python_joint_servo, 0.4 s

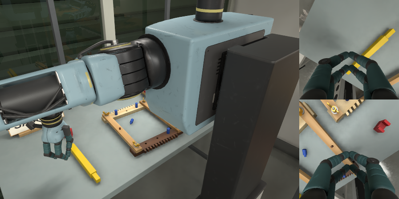R joints 42 62 -69 130 -120 86 16, 332 -204 108, 0 0 -100, -66 -75 0, 0, tips 18 -6 131, 19 7 131, -19 8 131, -19 -5 131. L joints 72 85 -101 127 -109 68 -5, 334 325 107, 0 0 -100, 64 -77 1, 0, tips 19 5 131, 19 -7 131, -19 -7 131, -19 6 131. Torso joints 801. Base. Camera -270 458 641, 65 -56 -50, -65 -76 1
right.servo_j([0.735, 1.091, -1.207, 2.267, -2.100, 1.500, 0.274])
right.gripper.move(0.000)
right.move_thumb(0.018, -0.006, 0.131)
right.move_index(0.019, 0.007, 0.131)
right.move_middle(-0.019, 0.008, 0.131)
right.move_ring(-0.019, -0.005, 0.131)
left.servo_j([1.262, 1.484, -1.761, 2.215, -1.909, 1.189, -0.084])
left.gripper.move(0.000)
left.move_thumb(0.019, 0.005, 0.131)
left.move_index(0.019, -0.007, 0.131)
left.move_middle(-0.019, -0.007, 0.131)
left.move_ring(-0.019, 0.006, 0.131)
torso.move(0.801)
base.move(0.000, 0.000, 0.000)

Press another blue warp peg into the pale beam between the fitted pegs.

right.servo_j([0.735, 1.091, -1.206, 2.265, -2.100, 1.499, 0.272])
right.gripper.move(0.030)
right.move_thumb(0.018, -0.029, 0.136)
right.move_index(0.019, 0.030, 0.136)
right.move_middle(-0.019, 0.030, 0.135)
right.move_ring(-0.019, -0.029, 0.136)
left.servo_j([1.262, 1.484, -1.760, 2.216, -1.908, 1.190, -0.083])
left.move_thumb(0.019, 0.003, 0.130)
left.move_index(0.019, -0.003, 0.129)
left.move_middle(-0.019, -0.004, 0.129)
left.move_ring(-0.019, 0.003, 0.129)
